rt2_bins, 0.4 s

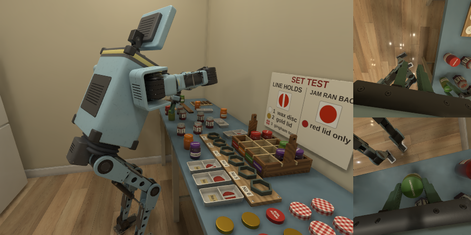R 399 39 75, -23 12 -97, 50 87 -1, 46. L 330 312 224, -1 0 -100, 75 -66 -1, 22. Base. Camera -410 -960 460, 62 72 -32, 76 -65 -1

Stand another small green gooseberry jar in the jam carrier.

0 125 94 171 128 128 105 171 128 128 128 128 128 128 204 128 128 128
